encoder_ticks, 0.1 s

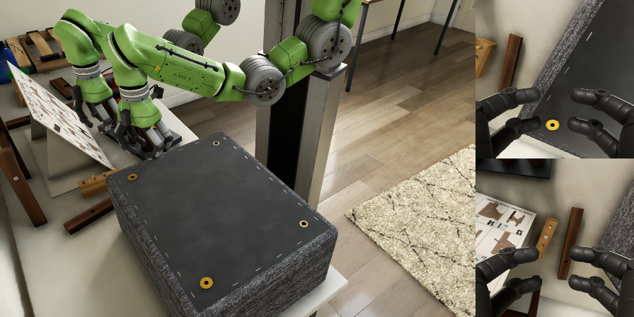R joints 3 -7 53 74 106 165 5, 498 -219 215, 3 0 -100, -13 99 0, 30, tips 18 -23 131, 18 23 130, -18 23 131, -18 -23 131. L joints -30 10 40 68 104 164 60, 494 -33 224, 3 1 -100, -27 96 1, 31, tips 18 24 131, 18 -23 131, -18 -23 131, -18 23 131. Torso joints 757. Base. Camera 845 559 744, -58 -51 -64, -66 76 0
2083,1970,2652,2888,3249,3920,2101,30,18,-23,131,18,23,130,-18,23,131,-18,-23,131,1707,2167,2506,2826,3233,3913,2735,31,18,24,131,18,-23,131,-18,-23,131,-18,23,131,757,0,0,2048

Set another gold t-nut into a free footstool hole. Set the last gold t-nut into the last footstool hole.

2133,1941,2687,2874,3255,3910,2036,30,18,-23,131,18,23,131,-18,22,131,-18,-23,131,1633,2213,2448,2836,3238,3916,2805,30,18,23,131,18,-23,131,-18,-23,131,-18,23,131,757,0,0,2048
